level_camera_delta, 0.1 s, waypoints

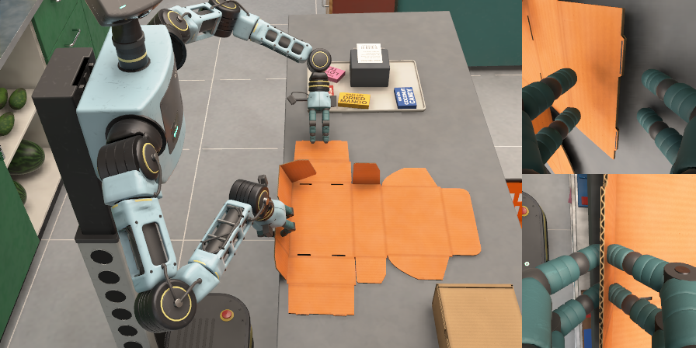R -17 1150 1034, 28 88 39, 96 -28 -6, 0, tips 18 -9 128, 19 4 127, -19 5 127, -19 -8 128. L 101 1173 1385, -4 74 -67, 4 67 74, 49, tips 18 33 131, 19 -33 131, -19 -33 131, -19 33 131. Base. Camera 2070, -4 68 73, 100 5 0

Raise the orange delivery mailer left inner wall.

R500499500501499502500t500519489i500473481m500471479r500533474 L499500471501500500499t500499500i500499500m500500500 B500500500
